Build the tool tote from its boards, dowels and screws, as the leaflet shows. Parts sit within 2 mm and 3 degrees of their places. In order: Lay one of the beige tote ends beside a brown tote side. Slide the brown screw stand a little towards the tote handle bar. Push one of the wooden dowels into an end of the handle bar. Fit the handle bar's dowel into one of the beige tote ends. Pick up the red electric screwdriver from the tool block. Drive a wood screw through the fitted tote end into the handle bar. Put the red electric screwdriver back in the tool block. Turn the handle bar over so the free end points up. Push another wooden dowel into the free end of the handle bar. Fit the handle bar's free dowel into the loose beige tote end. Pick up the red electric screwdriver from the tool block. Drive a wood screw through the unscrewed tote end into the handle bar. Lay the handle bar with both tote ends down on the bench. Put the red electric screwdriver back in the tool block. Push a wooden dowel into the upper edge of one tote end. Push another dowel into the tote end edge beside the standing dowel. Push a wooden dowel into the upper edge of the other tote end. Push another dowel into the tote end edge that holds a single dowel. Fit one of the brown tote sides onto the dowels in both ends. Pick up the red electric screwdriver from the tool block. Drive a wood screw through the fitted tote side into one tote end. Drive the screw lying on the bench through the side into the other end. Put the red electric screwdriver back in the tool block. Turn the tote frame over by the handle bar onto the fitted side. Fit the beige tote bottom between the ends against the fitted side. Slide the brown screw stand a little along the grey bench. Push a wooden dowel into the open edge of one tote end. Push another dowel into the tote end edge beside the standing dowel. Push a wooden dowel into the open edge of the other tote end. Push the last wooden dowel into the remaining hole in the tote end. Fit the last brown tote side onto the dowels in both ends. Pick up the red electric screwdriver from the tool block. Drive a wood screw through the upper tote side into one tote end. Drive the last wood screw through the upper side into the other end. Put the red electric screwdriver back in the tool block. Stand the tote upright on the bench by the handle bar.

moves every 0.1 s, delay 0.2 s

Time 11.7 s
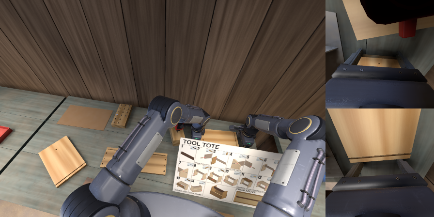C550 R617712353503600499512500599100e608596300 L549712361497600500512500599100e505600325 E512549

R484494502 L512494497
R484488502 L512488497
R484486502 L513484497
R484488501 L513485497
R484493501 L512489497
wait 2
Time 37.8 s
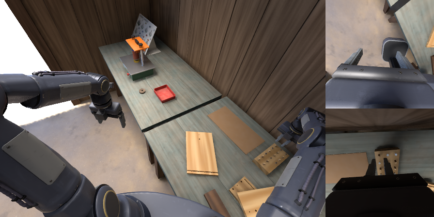C550 R665695347500600499552500414020e616605295 L446645344500600500598500479100e426543282 E512549

hold
hold
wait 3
R499498499
hold
hold
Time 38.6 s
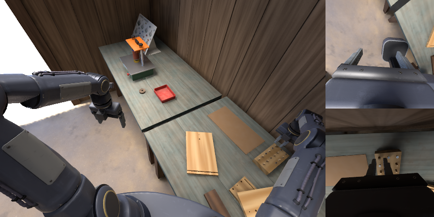C550 R665697347500600500552500414020e616605295 L446645344500600500598500479100e426543282 E512549

hold
R499507499
R499514499
R499516500
R499513500
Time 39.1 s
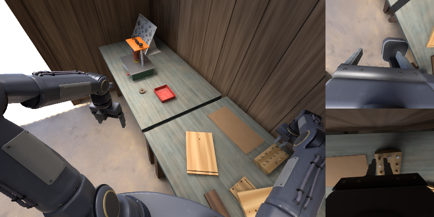C550 R665700347500600500552500414020e617607295 L446645344500600500598500479100e426543282 E512549

R499507499
hold
hold
R499499499501500500480
hold
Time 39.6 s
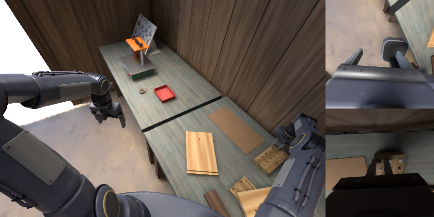C550 R665704347500600500552500414020e617610295 L446645344500600500598500479100e426543282 E512549

R499499499500500500500
hold
hold
hold
hold
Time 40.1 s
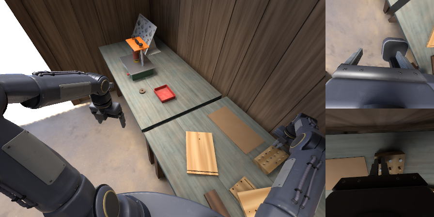C550 R664704347500600500552500414006e617610295 L446645344500600500598500479100e426543282 E512549

hold
R500487499 L510505497500495500500
R500475499 L521512495500490500496
R500467500 L533519493500487500500
R499466499 L543524492500484500494
R499465499 L549528491501483500500
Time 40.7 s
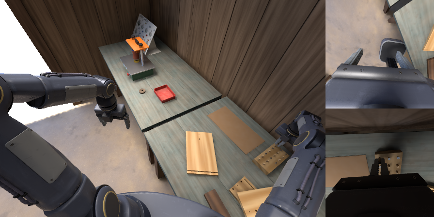C550 R665696347500600500552500414006e616603295 L455650343500600500600500491100e428544287 E512549

R499465499 L551529491501483499500
R499457499 L553529490500484499500
R499449499 L552528490500485500496
R499448499 L550528490501486500500
R499452499 L549527490501486499500
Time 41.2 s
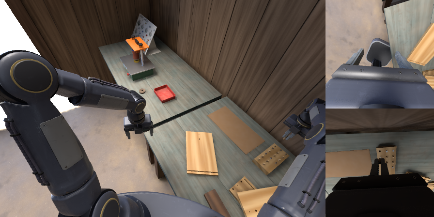C550 R664674347500600501552500414006e614590292 L482665338499600499598501521090e441549304 E512549

R499459499 L541522492500488499500
R499460499 L534518493500489499497e532513517
R499457499 L532518494501489499500e532513514
R498454499 L535520493501489499500e538515512
R499461499 L543524492500487500500e547519511
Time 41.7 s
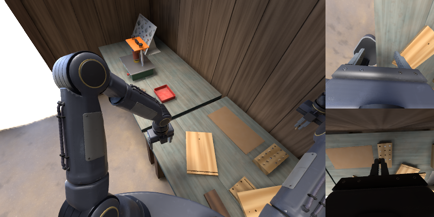C550 R664651347500600500552500414006e612581289 L504678334500600500591501543087e461556315 E512549

R499474499 L549527491500486500500e553523508
R499486499 L553530490500484499500e556526505
L550528490501484499500e552527500
L547527490501483500500
L542523492500484500500
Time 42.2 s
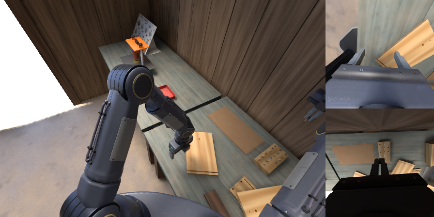C550 R664639347500600500552500414006e611580289 L529692330499600500576501565087e488568318 E512549

L530516494500487499500
L520511496501491499500
L509505498
L502501499500499499500
hold
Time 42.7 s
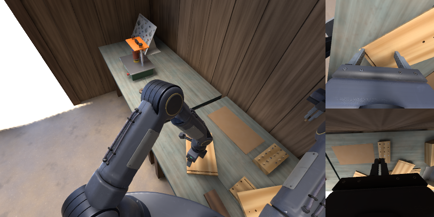C550 R664639347500600500552500414006e611580289 L544701327499600500561500579087e502576316 E512549

hold
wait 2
R498499498
hold
hold
R498499499
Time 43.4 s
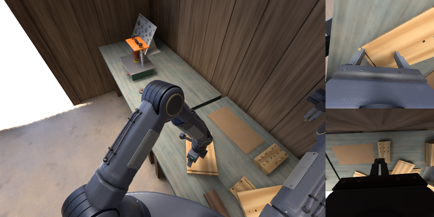C550 R664639347500600500552500414006e611580289 L544701327500600500561500579087e503576316 E512549

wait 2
B498500497
B492499487
B483497472
B475496457
B467496445
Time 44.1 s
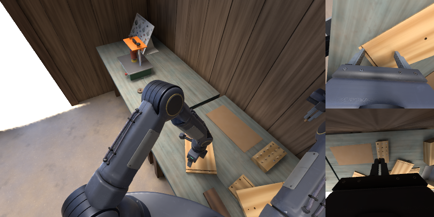C550 R664639346500600500552500415006e611579288 L544701326500600499561500579087e503576315 E512549

B461495437
B458495431
B455495425
B455495425
B458495431
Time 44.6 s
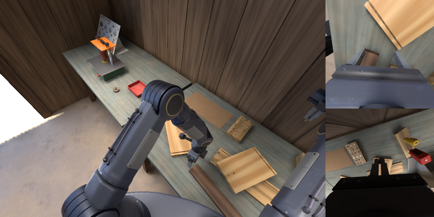C550 R664639347500600500552500414006e610579288 L544701327500600500561500579087e502576315 E512549

B461496434
B468496446
B475497457
B483497471
B492499486
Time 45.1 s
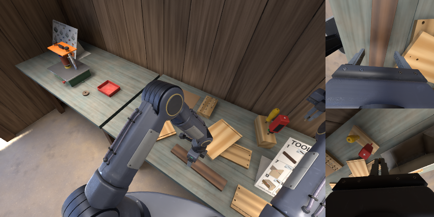C550 R664639348500600500552501414006e610580290 L544701328500600500561500579087e502576317 E512549

hold
hold
hold
hold
hold
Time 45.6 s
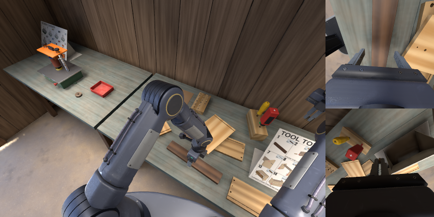C550 R664639347500600500552500415006e611580289 L544701327500600500561500579087e503576316 E512549

hold
L499492502
L500487504
L500495502
L499507500
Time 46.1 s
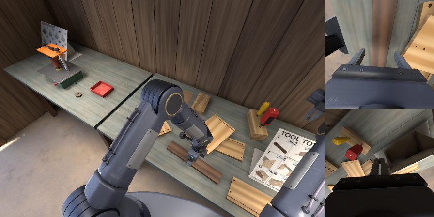C550 R664639347500600500552500414006e610579289 L544698328500600500561500579087e501575316 E512549

L499509499
hold
hold
hold
L499507499
L499516499
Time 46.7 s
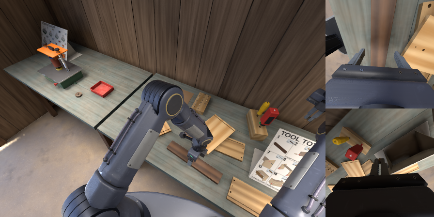C550 R664639347500600500552500414006e610579289 L545700328500600500561500579087e502576316 E512549

L499520499
L499518500
L498515500
L498513499
L499507499
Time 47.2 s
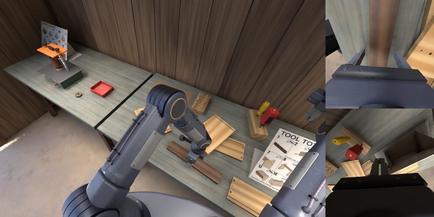C550 R664639347500600500552500414006e610579289 L545709328500600500561500579087e506583317 E512549

hold
hold
L499499499501500499460
L499499499501500499460
L499499500500500500460
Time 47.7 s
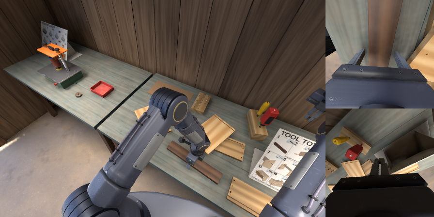C550 R664639347500600500552500414006e610579289 L544711328500600500561500579087e507584317 E512549

hold
L499500499500500500460
L499500499500500500460
L499499499500500500490
L499499499500500500490
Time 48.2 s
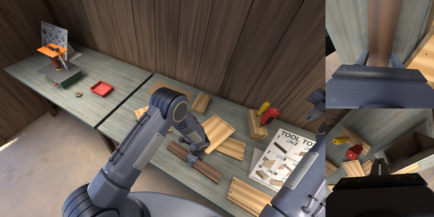C550 R664639347500600500552500414006e610579289 L544711328500600500561500579060e507584317 E512549

L499499499500500500490
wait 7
L499488500
L499476500501501500500
L496470502502507498500e483478500
L491472503503514497500
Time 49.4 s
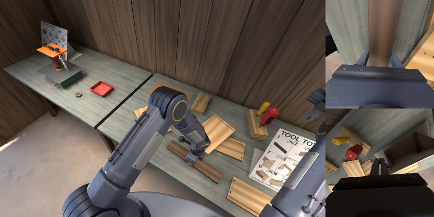C550 R664639347500600500552500414006e610579289 L544707328500600501562499579060e505581316 E512549

L486478506504521495500
L484482508505526494500
L483484509506528494500
L485485508507528494500
L486485508508528495500
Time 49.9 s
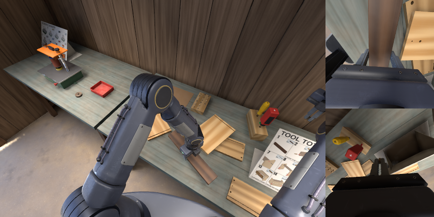C550 R664639347500600500552500414006e611579289 L538696332511599507587487548060e492570318 E512549

L486485509509527495500
L487485509509527496500
L488485509510527496500
L489484509512527496500
L490484508512527496500e482490497
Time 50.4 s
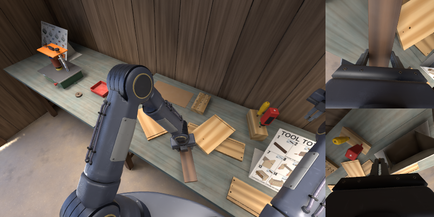C550 R664639347500600500552500414006e611580289 L532689337523596513597477501060e483565319 E512549

L491485508513526497500e487490495
L491486509514527498500e502487486
L493486507514526498500e524485474
L494485507515526499500e529487473
L495484508517525499500e521491479
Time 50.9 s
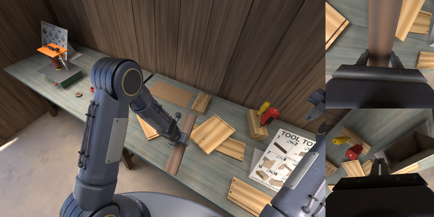C550 R664639347500600500552500414006e611580289 L527681342539590520580478444060e480556311 E512549

L495486508517524499500
L496487508518524500500
L497486508519525500500
L499486508519524500500
L499487508520523501500
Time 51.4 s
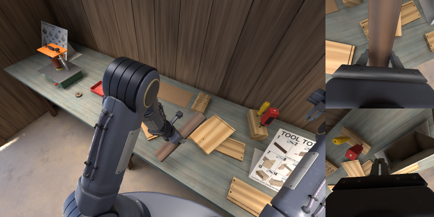C550 R664639347500600500552500414006e611580289 L526674347551582528545502411060e488553303 E512549

L500487507521522501500
L501488506521521501500
L502488506521521502500e512505497
L503489506522520502500e513506497
L503489505523519502500e513507499
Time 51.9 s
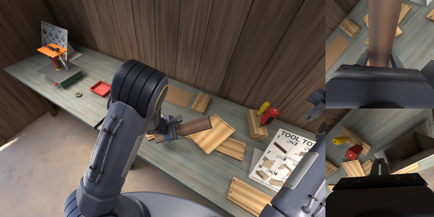C550 R664639347500600500552500414006e611580289 L527667351562571534506538408060e493553300 E512549

L503490505523519503500e513508500
L504489506524518503500e514509500
L506490506525518503500e514511500
L507490505525517503500e514511500
L508490505526516504500e515512499
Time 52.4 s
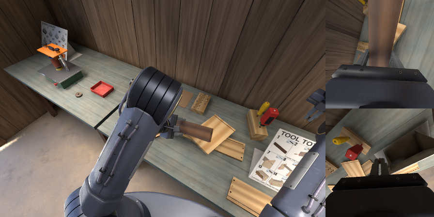C550 R664639347500600500552500414006e611580289 L529662354571559539475572436060e500557299 E512549

L508490505526515504500e516513499
L509490504526514504500e517514498
L510490504527513504500
L511491504527513504500
L512492504527512504500
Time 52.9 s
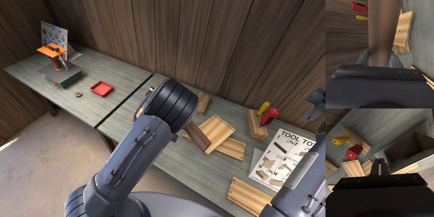C550 R664639347500600500552500414006e611580289 L535657357578545543457589486060e509563298 E512549

L512493503528511505500
L513494502528509505500
L514494502528509505500e521524494
L515495502528508505500e521525493
L516495502529508505500e521526492
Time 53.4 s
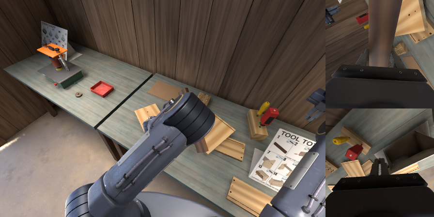C550 R664639347500600500552500414006e611579289 L542654359584530546451578539060e519573295 E512549

L517495501529506505500
L517496501529505505500
L518497500529504506500
L518498500529504506500
L518499499528503505500
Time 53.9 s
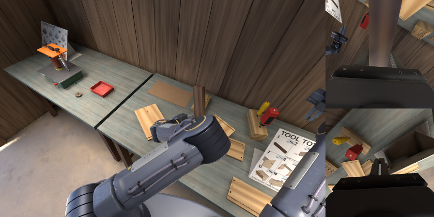C550 R664639347500600500552500414006e610579289 L552653361586513548451539578060e530586289 E512549

L517499499525502504500
L513499498519501504500
L507499498512501502500
L503499499506500501500
L500498500502500500500
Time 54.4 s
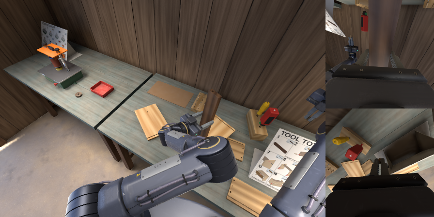C550 R664639347500600500552500414006e610579289 L560653360588501548452501588060e536597283 E512549

hold
hold
hold
B506504503
B516510507
B528517513
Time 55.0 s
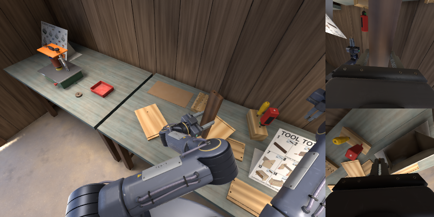C550 R664639347500600500552500414006e610579290 L560653360588501548452500588060e535598284 E512549

B537524518
L498500501500501499500 B545530522
B550533524
B554535526
B553535526
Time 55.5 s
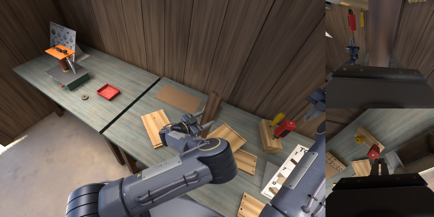C550 R663639348500600500552500414006e610580290 L560653361588501548452500588060e535598284 E512549

B550533525
B545530522
B537524518
B528517513
B517510508
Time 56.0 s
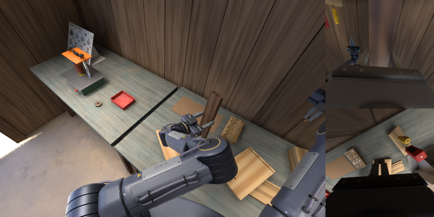C550 R664639347500600500552500415006e610579290 L560653360588500547453500588060e535598284 E512549

hold
hold
hold
hold
hold
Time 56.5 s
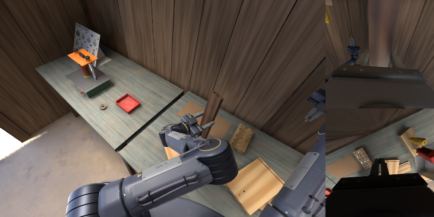C550 R664639347500600500552500414006e610579289 L560652360588500547453500588060e536598283 E512549

hold
hold
L497510499
L496521500
L495527500
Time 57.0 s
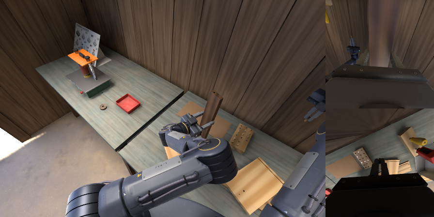C550 R664639347500600500552500414006e610579289 L560653360588500547453500588060e536599284 E512549

L496526499
L497523499
L499518499
L499511499
R498499499
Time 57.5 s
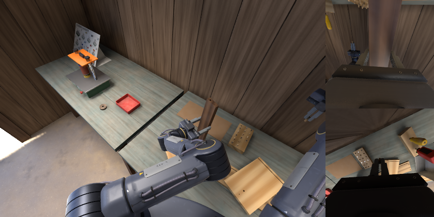C550 R664639347500600500552500414006e610579289 L559667361588500547453500588060e536610289 E512549

hold
hold
L497502499
L495505499501499499500
L496506499
L498504499
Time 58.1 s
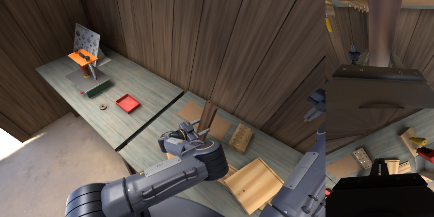C550 R664639347500600500552500414006e610579289 L559669360588500547453500588060e536611289 E512549

L499502499
hold
hold
R487497501
R473493503
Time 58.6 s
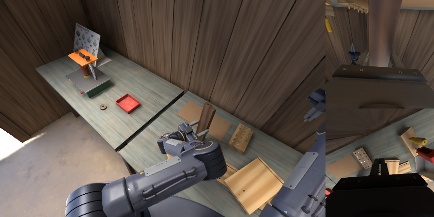C550 R664639347500600500552500414006e611580289 L558671361588499548452500588060e536613290 E512549

R457489505
R448488506
R441486508
R439486508
R437486508
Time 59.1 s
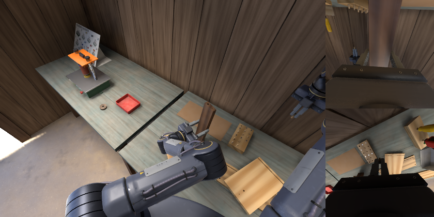C550 R646635350500600500552500414006e602566286 L558671361588499548452500588060e536613290 E512549

R438486508
R441487508
R445488508
R454490506
R461491505
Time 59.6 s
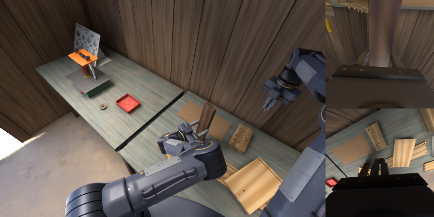C550 R611628355500600500552500414006e586552282 L558671361588499548452500588060e536613290 E512549

R459490505
R451489506
R445488507
R440487508
R439487509
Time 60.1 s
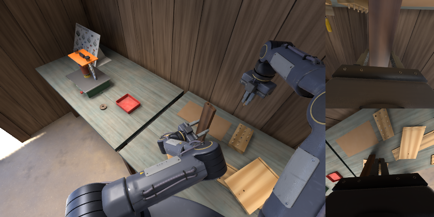C550 R590623358500600500552500414006e579549282 L558671361588499548452500588060e536613290 E512549

R439487509
R447490507
R457494505
R476505502
R489512500
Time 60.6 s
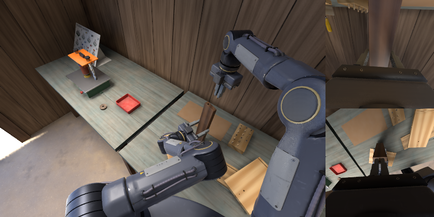C550 R558618363500600500552500414006e566549285 L558671361588499548452500588060e536613290 E512549

R498510499
R499504499
hold
hold
R499505499
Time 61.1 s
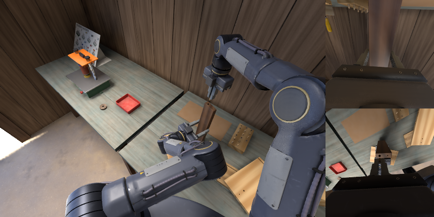C550 R556621363500600500552500414006e565549286 L558671361588499548452500588060e536613290 E512549

R499511499
R499513499
R499511499
R499509499
R499508499
R499505499
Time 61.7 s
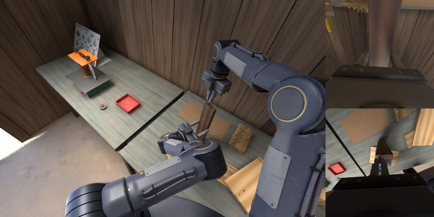C550 R555627363500600500552500414006e564550287 L558671361588499548452500588060e536613290 E512549

hold
hold
R499503499
R499505499500500500510
R499504499499500500507
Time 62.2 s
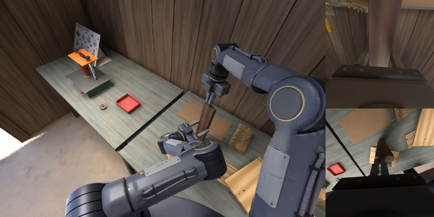C550 R555629363500600500552500414006e565550288 L558671361588498548452500588060e536613290 E512549

hold
R499503499500500500500
hold
hold
R500497499
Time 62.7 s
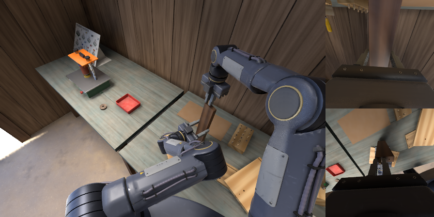C550 R555630363500600500552500414013e564551288 L558671361588499548452500588060e536613290 E512549

R500488500
R499481501
R496489504
R494501506
R495511505
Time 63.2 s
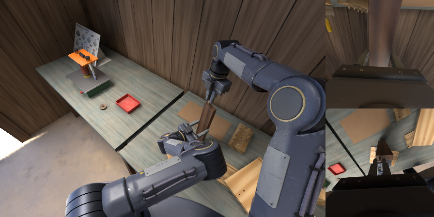C550 R555625364500600500552500414013e564550288 L558671361588499548452500588060e536613290 E512549

R498514502
R499517500
R500517500
R500519500
R500521500
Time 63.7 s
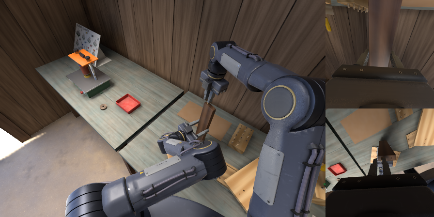C550 R554628366500600500552500415014e563552290 L558671361588498548452501588060e536613291 E512549

R499523499
R499524499
R500523500499500500500
R500522500
hold
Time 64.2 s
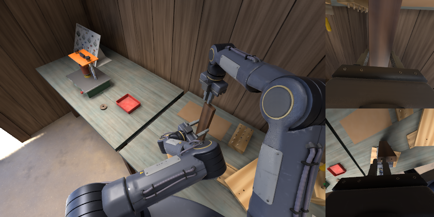C550 R554630367501600500552500415014e563552292 L558671362588498548452501588060e536613291 E512549

hold
R500510500
R500498500
R500484500
R502472498502500500505
R511477491501500500500
